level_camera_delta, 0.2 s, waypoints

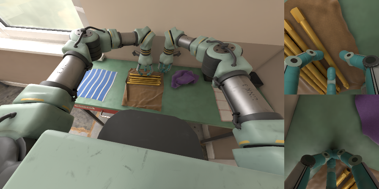R 157 484 538, 0 100 3, -15 3 -99, 0, tips 0 -5 148, 5 4 147, -9 4 148. L 21 475 508, 0 100 -1, 10 1 99, 35, tips 0 26 147, 22 -13 146, -22 -13 146. Base. Head 10 56. Camera 1243, 0 83 56, 100 0 0

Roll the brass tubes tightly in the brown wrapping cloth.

R500500500500500500549t500532475i465478463m538478463 L501504509500500500501t500500500i500500500m499500500 B501500500
